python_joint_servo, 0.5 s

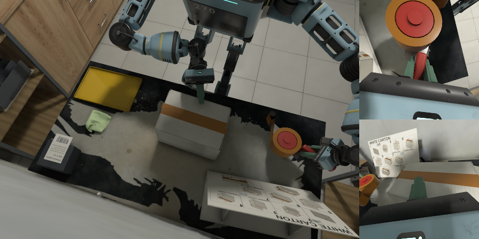R joints 91 15 -94 120 -9 -79 83, 477 90 944, 84 46 -28, 48 -88 0, 0. L joints 93 67 -75 57 112 -94 -121, 467 535 847, -16 -47 -87, -95 32 0, 22. Torso joints 412. Base. Camera 883 200 1727, -35 -18 -92, -41 91 -2
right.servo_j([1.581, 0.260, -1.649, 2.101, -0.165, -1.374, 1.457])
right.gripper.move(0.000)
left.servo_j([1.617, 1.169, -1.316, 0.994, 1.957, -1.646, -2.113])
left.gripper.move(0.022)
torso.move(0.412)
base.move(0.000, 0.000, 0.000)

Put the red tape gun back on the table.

right.servo_j([1.580, 0.261, -1.650, 2.101, -0.167, -1.374, 1.458])
left.servo_j([1.496, 1.043, -1.311, 0.737, 1.939, -1.589, -2.291])
left.gripper.move(0.060)
